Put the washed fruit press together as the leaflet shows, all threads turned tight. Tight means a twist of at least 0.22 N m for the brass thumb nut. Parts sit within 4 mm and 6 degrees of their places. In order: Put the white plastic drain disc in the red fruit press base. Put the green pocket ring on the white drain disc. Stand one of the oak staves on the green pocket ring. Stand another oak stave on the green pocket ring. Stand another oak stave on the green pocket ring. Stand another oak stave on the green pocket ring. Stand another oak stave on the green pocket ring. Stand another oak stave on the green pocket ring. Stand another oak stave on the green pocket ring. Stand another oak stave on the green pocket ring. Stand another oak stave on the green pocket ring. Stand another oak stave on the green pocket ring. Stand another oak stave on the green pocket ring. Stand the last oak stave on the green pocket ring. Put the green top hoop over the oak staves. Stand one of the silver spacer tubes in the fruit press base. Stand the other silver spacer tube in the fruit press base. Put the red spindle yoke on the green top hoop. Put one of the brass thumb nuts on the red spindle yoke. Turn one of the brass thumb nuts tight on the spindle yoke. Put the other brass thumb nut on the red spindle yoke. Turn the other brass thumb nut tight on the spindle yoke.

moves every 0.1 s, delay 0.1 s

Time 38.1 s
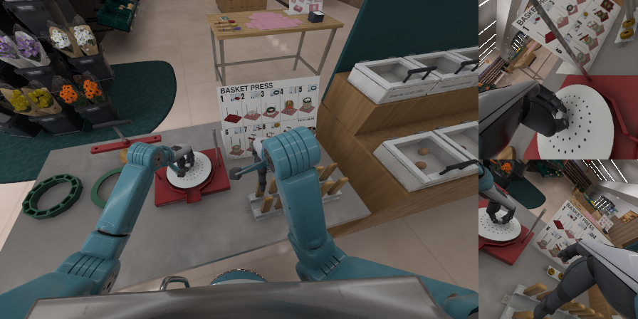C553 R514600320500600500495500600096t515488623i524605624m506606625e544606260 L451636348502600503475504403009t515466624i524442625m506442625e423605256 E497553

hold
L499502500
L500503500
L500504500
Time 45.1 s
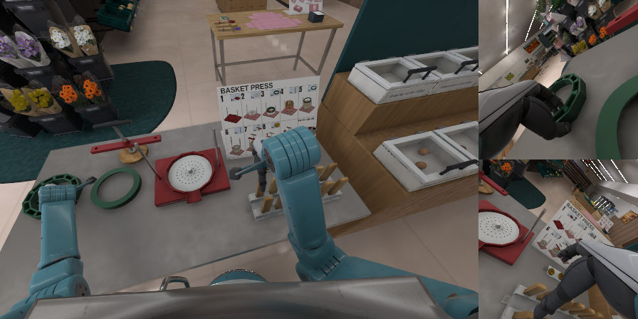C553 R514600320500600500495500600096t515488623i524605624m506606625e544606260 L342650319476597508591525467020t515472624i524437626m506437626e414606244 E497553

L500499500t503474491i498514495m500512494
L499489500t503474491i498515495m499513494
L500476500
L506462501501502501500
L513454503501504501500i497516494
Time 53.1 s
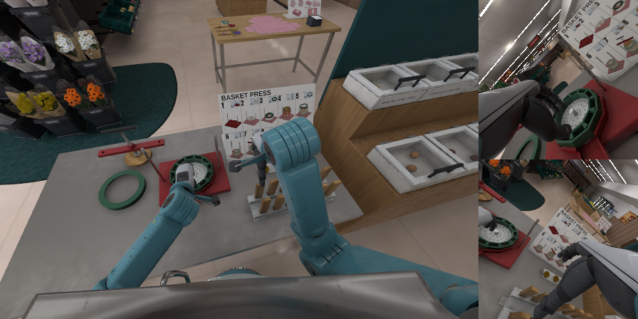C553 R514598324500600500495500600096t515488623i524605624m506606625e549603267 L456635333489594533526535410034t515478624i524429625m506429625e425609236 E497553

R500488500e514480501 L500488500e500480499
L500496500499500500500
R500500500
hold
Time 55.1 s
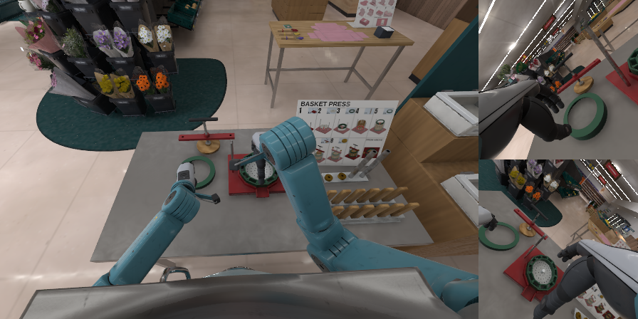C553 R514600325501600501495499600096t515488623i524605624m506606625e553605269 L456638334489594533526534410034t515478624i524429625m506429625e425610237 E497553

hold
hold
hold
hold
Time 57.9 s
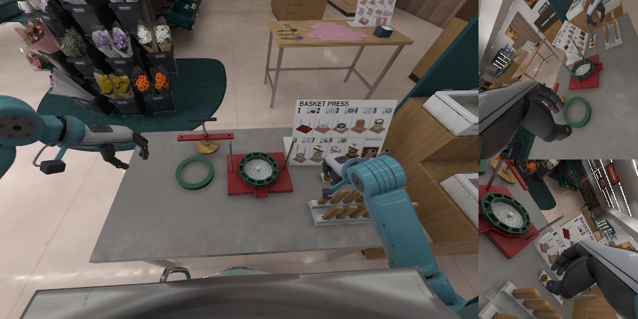C553 R577621324526597505494497600023t515528624i523565625m506566625e593604237 L427595324500600500433500426035t515478624i524428625m507428625e375571250 E497553

R530516498
R528518498
R525519499
R522521499
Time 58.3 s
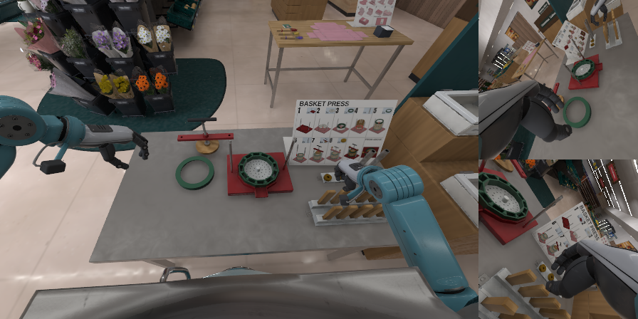C553 R589628324526597505494497600023t515528624i523566625m506566625e598601230 L427595324500600500433500426035t515478624i524428625m507428625e375571250 E497553

R516521499
R509521499
R503520500
R500518500
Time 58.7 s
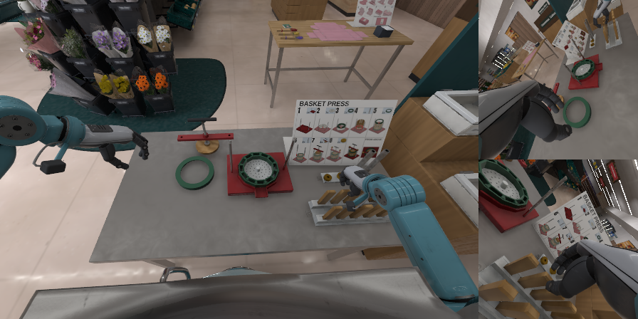C553 R595637323526597505494497600023t515528624i523566625m506566625e598601227 L427595324500600500433500426035t515478624i524428625m507428625e375571250 E497553

R500511500501500500500
R500505500
hold
hold
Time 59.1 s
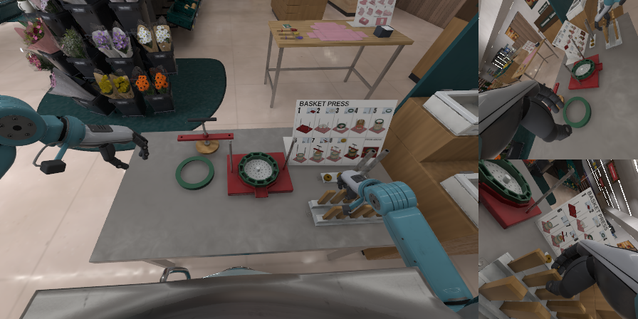C553 R595641323526596505494496600023t515528624i523566625m506566625e597601226 L427595324500600500433500426035t515478624i524428625m507428625e375571250 E497553

hold
R500501500t500506500i500495500m500495500
R500502500
R500502500t500506500i500495500m500495500
Rt500505500i500495500m500495500
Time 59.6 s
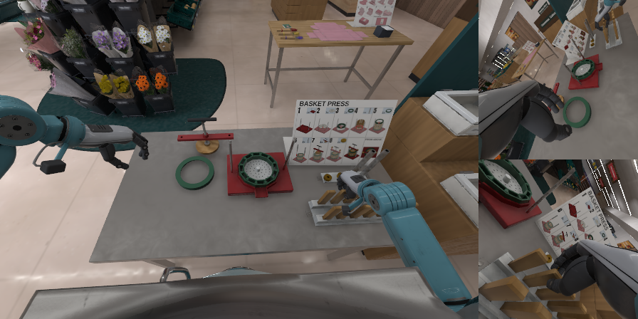C553 R595641323526596505494496600013t515533625i523561625m506562625e597601226 L427595324500600500433500426035t515478624i524428625m507428625e375571250 E497553

Rt500505500i500495500m500495500
Rt500505500i500495500m500495500
Rt500503499i500498499m500499499
R501499500t501509496i499497498m500497498
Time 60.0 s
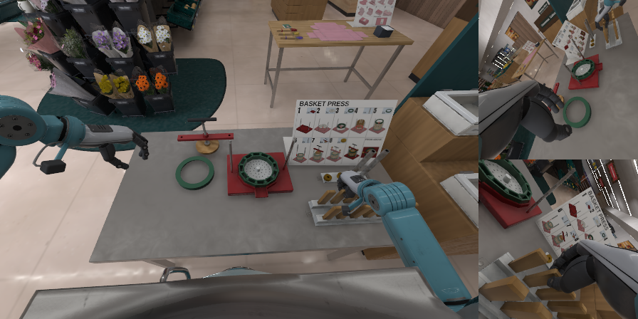C553 R595641323526596505494496600009t515534625i524558626m506558626e597601226 L427595324500600500433500426035t515478624i524428625m507428625e375571250 E497553

R501489500t501515494i499495497m500495496
R500477500i499494498m500494497
R498468501500499500500i499493497
R495464505500497500500i499493498
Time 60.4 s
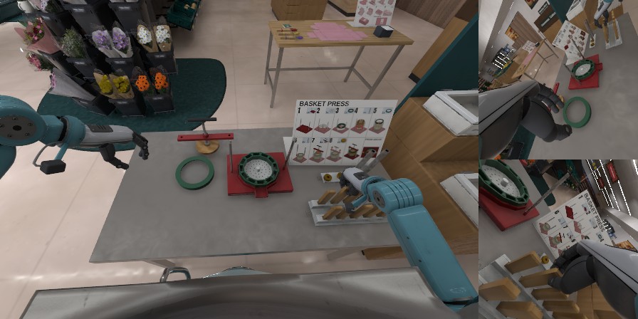C553 R594633323526597505493496600007t516536624i524559625m507559625e599600227 L427595324500600500433500426035t515478624i524428625m507428625e375571250 E497553

R485462515500494500500
R475464524499492500500
R466468529499491500500
R462473530500491500500
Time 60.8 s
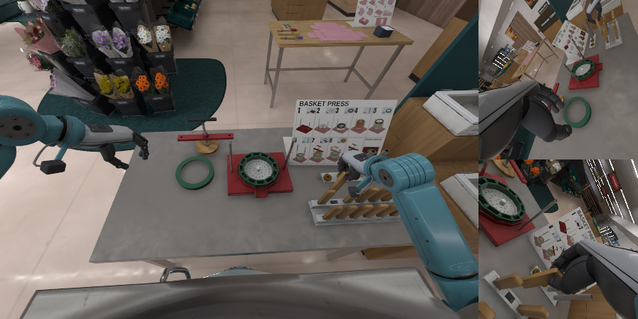C553 R585618332525596508483497598007t515536624i524558625m507559625e601599243 L427595324500600500433500426035t515478624i524428625m507428625e375571250 E497553

R456479527500490500500
R452483522500490500500
R449488518500489501500
R447491515500489501500
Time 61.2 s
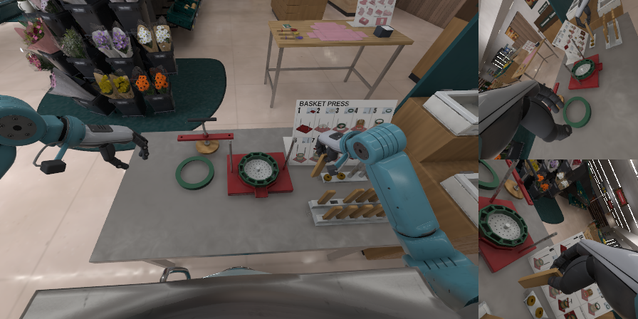C553 R565611342524596511469497595007t515536624i524558625m507559625e594599260 L427595324500600500433500426035t515478624i524428625m507428625e375571250 E497553

R446494515500490500500
R447497516501491500500
R448501519501491501500
R450504523500492501500
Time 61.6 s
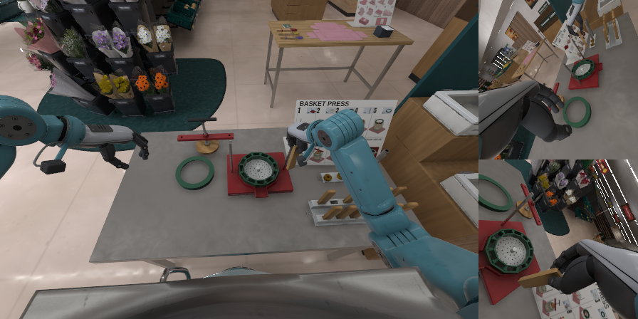C553 R543610349522596514456497590007t515536624i524558625m507559625e582599272 L427595324500600500433500426035t515478624i524428625m507428625e375571250 E497553

R453506529500493500500
R456509533500494500500
R458513535501495501500e478484527
R462517537501496501500e487477531
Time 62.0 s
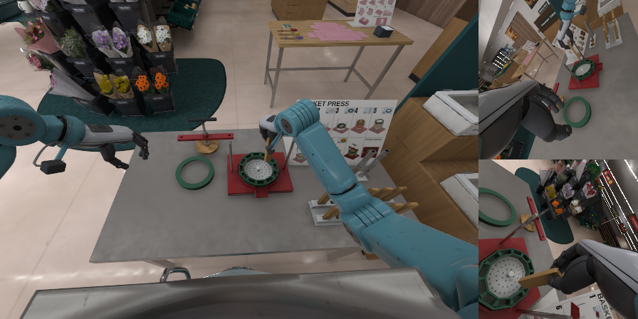C553 R523614363521596516448497585007t515536624i524558625m507559625e569595284 L427595324500600500433500426035t515478624i524428625m507428625e375571250 E497553

R467521536501497501500e489474530
R472525532500497501500e483480522
R481524521
R490521511501499501500
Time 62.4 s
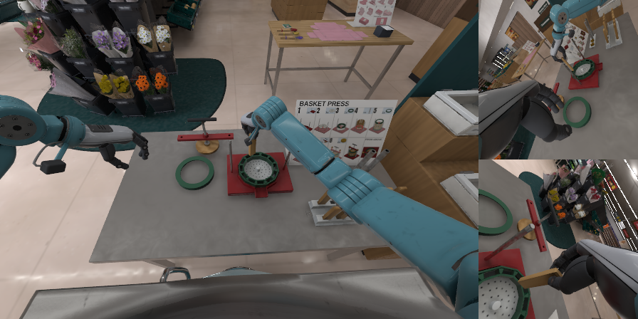C553 R511623375521597516445498583007t515536624i524558625m507559625e562586294 L427595324500600500433500426035t515478624i524428625m507428625e375571250 E497553

R497513504
hold
Rt502513496
hold
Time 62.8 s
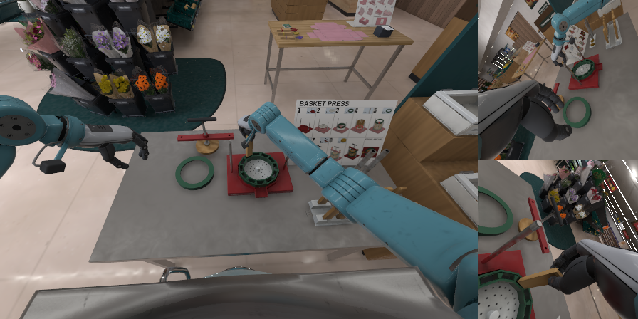C553 R510626377520596517444497583007t516536624i524558625m507559625e561586294 L427595324500600500433500426035t515478624i524428625m507428625e375571250 E497553

hold
hold
hold
R501500501
hold
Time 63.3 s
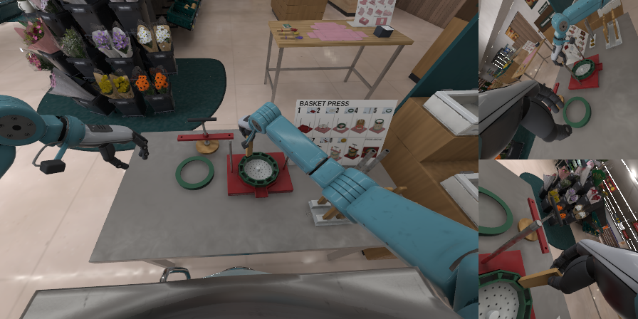C553 R511626377520596517444497583007t516536624i524558625m507559625e561586294 L427595324500600500433500426035t515478624i524428625m507428625e375571250 E497553

hold
hold
R500500500501500501500
R500501499502501501500
R501503499502501501500
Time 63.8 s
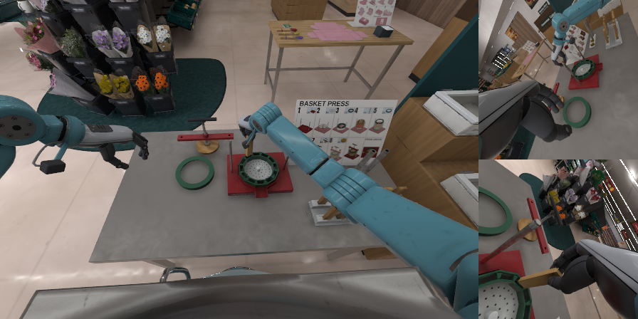C553 R511626377519596519445495583007t516536624i524558625m507559625e561587293 L427595324500600500433500426035t515478624i524428625m507428625e375571250 E497553

R500504499
R500505500
R500505500
R500506500
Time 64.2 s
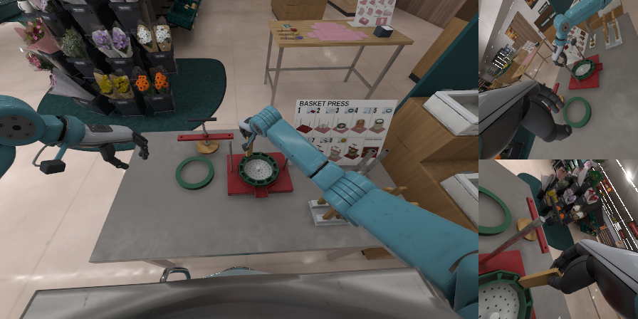C553 R511628377519596519445494584007t516536624i524558625m507559625e562588292 L427595324500600500433500426035t515478624i524428625m507428625e375571250 E497553

R500506500
R500506500
R500505500
R500505500
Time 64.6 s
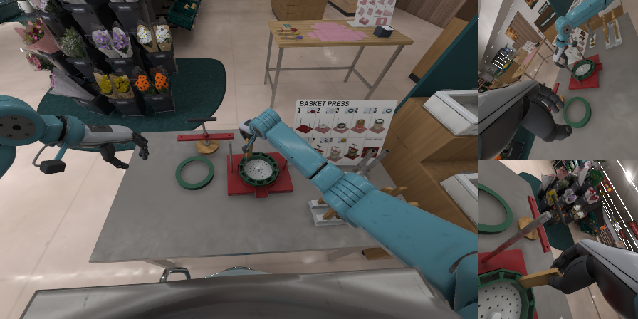C553 R511631377519596519445494583007t516536624i524558625m507559625e561588292 L427595324500600500433500426035t515478624i524428625m507428625e375571250 E497553

R500506500
R500506500
R500506500
R500506500
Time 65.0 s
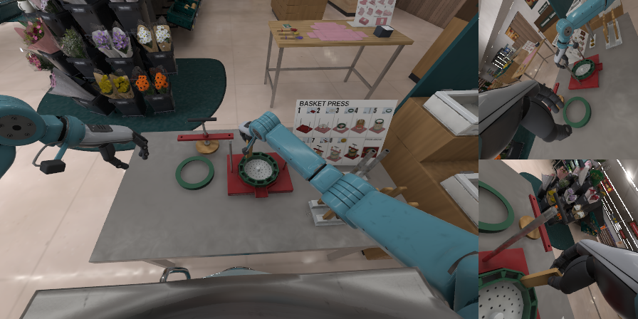C553 R511633377519596519445494583007t516536624i524558625m507559625e561589291 L427595324500600500433500426035t515478624i524428625m507428625e375571250 E497553

R500506500
R500504500
hold
hold
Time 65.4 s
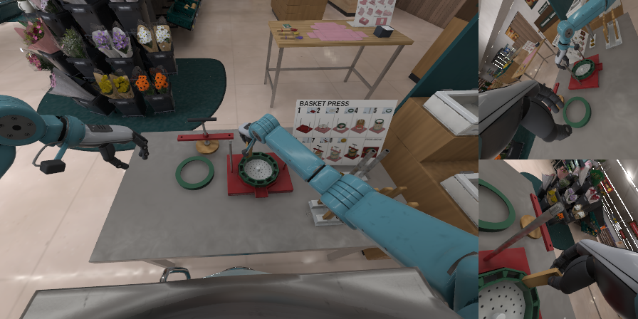C553 R511635377519596519445494583008t516536624i524559625m507559625e560589291 L427595324500600500433500426035t515478624i524428625m507428625e375571250 E497553

R500500500t501507498i499496499m500497499
R500499500t500499500i500499500m500499500
Ri500501500m500501500
Rt500499500i500502500m500502500
Rt500499500i500503500m500503500
R500497500t500498500i500503500m500503500
R500488500t500495500i500504500m500504500
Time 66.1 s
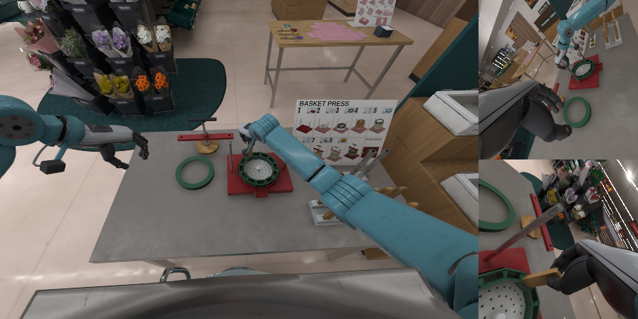C553 R511634377519596519445494583012t516534624i524561626m507561625e560589291 L427595324500600500433500426035t515478624i524428625m507428625e375571250 E497553

R501479500
R503478498499497501500
R508483494498493502500t500498500i500501500
R521487485498489503500t500493500i500507500m500506500
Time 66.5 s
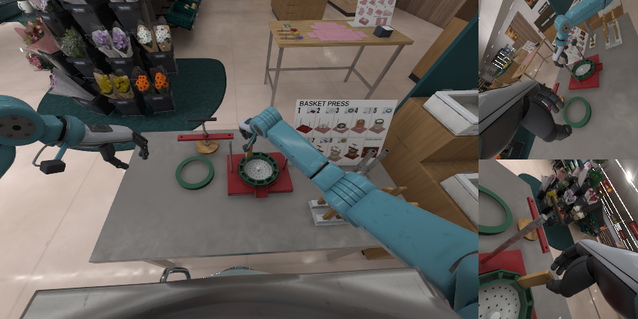C553 R512627376517597519443494582020t516530624i524565626m507565625e565588292 L427595324500600500433500426035t515478624i524428625m507428625e375571250 E497553

R533491475497486503500t500490500i500509500m500509500
R541494469496485503500
R545496467496486503500
R545497466496487502500
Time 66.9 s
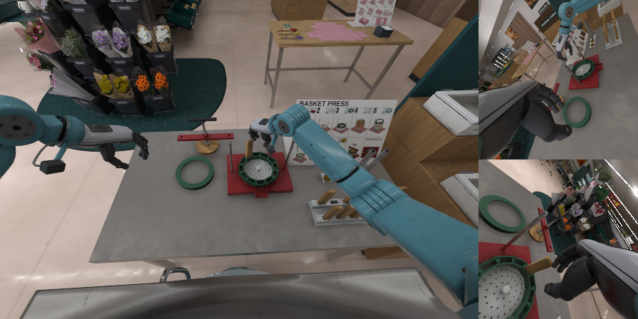C553 R525623366510598518428494569037t515521624i524573626m507573625e585590284 L427595324500600500433500426035t515478624i524428625m507428625e375571250 E497553

R545498465496488502500
R546499465496488502500
R546500466496488502500
R546500467495488502500
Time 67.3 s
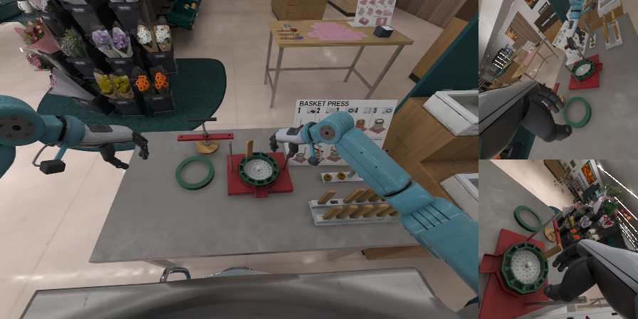C553 R544622351504599515417495556039t515520624i524574626m507574625e605586272 L427595324500600500433500426035t515478624i524428625m507428625e375571250 E497553

R546501467495488501500
R546504467496488501500
R546507468496487501500
R546510469495486501500
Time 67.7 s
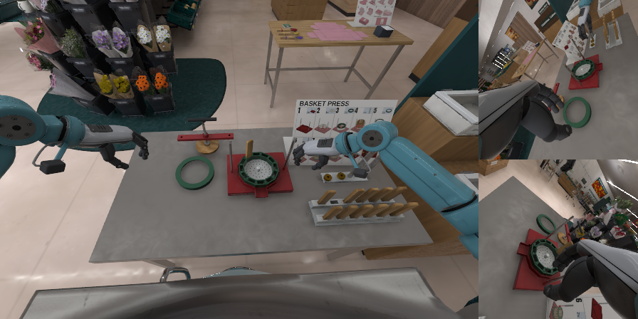C553 R563623337500600510409496540039t515520624i524574626m507574625e619577260 L427595324500600500433500426035t515478624i524428625m507428625e375571250 E497553

R545513471494485501500
R537517477494486501500
R527519483495487501500
R515522491497491500500
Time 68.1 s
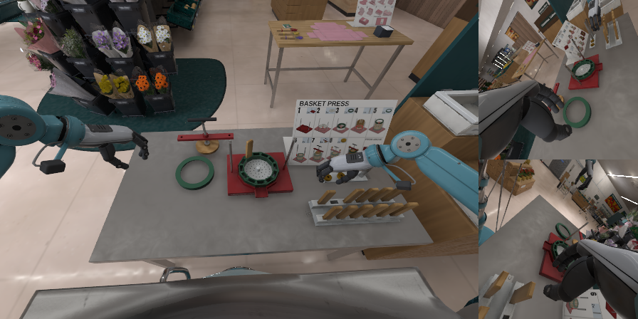C553 R580629325497600502402497521039t515520624i524574626m507574625e623573255 L427595324500600500433500426035t515478624i524428625m507428625e375571250 E497553

R505524497
R501523500499499499500
R500520500
R500512500
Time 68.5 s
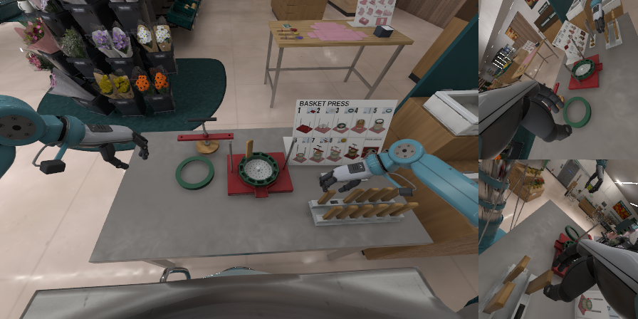C553 R582638324497600500401497515039t515520624i524574626m507574625e621577256 L427595324500600500433500426035t515478624i524428625m507428625e375571250 E497553

hold
hold
hold
R501502500t500506500i500494500m500495500
R501504500501501500500
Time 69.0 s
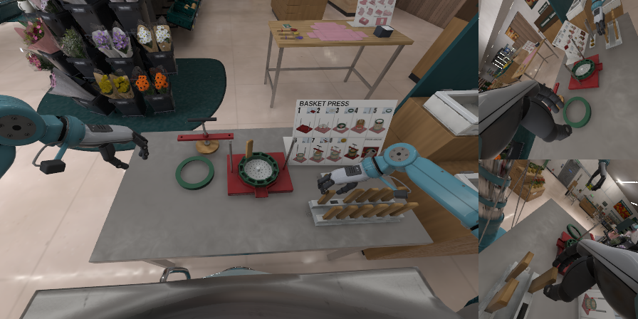C553 R582640324497600500401497515039t515520624i524573626m507574625e620578256 L427595324500600500433500426035t515478624i524428625m507428625e375571250 E497553

Ri500494500m500495500
R500501500t500504500i500494500m500495500
Rt500504500i500494500m500495500
Ri500494500m500495500
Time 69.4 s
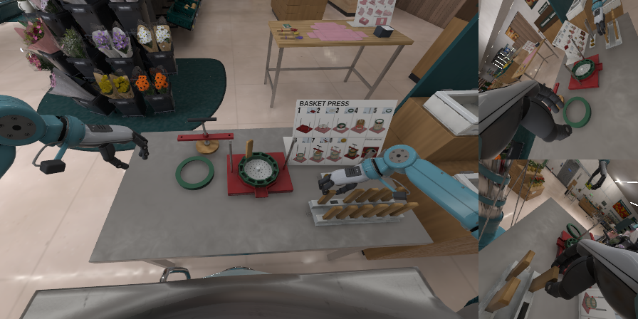C553 R583641324497600501401497516026t516526624i524566626m507567625e620578255 L427595324500600500433500426035t515478624i524428625m507428625e375571250 E497553

Rt500499500i499499500m500495500
Ri499500499m500495500
Rm500495500
Rm500494500
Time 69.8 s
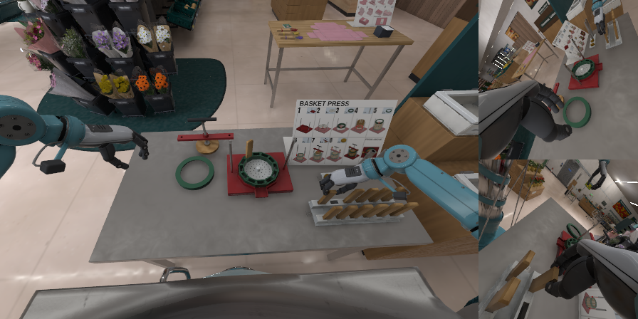C553 R583641324497600501401497516023t515525625i524565626m507561625e620578255 L427595324500600500433500426035t515478624i524428625m507428625e375571250 E497553

Rm500494500
Rm500494500
Rm500494500
Rt500505499i500498500m499499499
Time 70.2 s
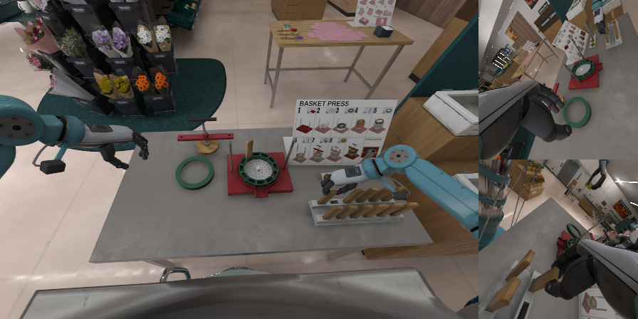C553 R583641324497600501401497516020t515525625i524565625m507554626e620578255 L427595324500600500433500426035t515478624i524428625m507428625e375571250 E497553

Rt501511498i500496499m499498498
Rt501515496i499493498m499497497
Rt501514497i499492498
R500498500i498489497m500496498
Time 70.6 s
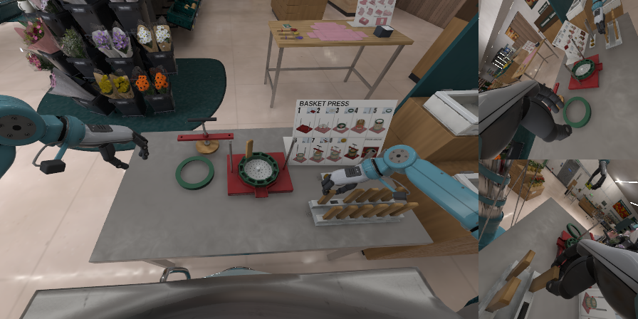C553 R583641324497600501401497516014t515529624i524566626m506551623e620578255 L427595324500600500433500426035t515478624i524428625m507428625e375571250 E497553

R500489500
R500479500t502512497i498487496m500497499
R500474500500501499500t503512497i498487497m500498500
R500476501500503500500m500499500
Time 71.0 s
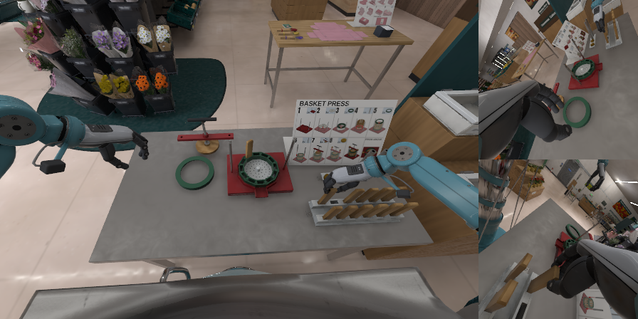C553 R582636324498600501401497516012t514530624i524566626m506548622e623574255 L427595324500600500433500426035t515478624i524428625m507428625e375571250 E497553

R497482502500507500500
R493488503500512500500
R486490505500516500500
R479489508500518500500
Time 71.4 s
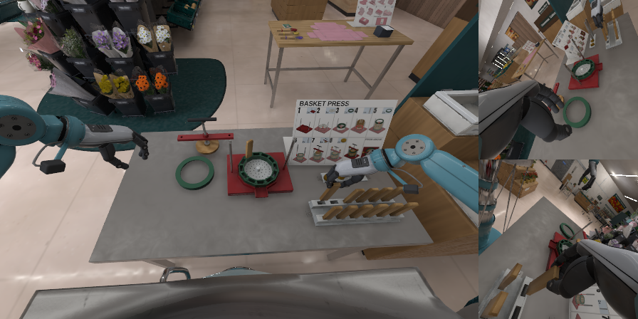C553 R580629325498600501404498529012t514529624i524566626m506547622e625571253 L427595324500600500433500426035t515478624i524428625m507428625e375571250 E497553

R471489510500519500500
R465489513500519501500
R462489515500519501500
R460490517500519500500
